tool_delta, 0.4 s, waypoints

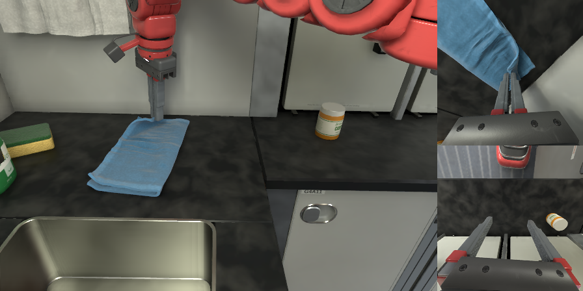R 451 147 521, 0 100 0, -100 0 9, 80. L -129 276 575, -8 99 12, -72 -15 68, 3. Camera 324, 1 53 85, 100 -3 0

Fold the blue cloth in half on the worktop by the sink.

R499500500500500500500 L501544523480498501501
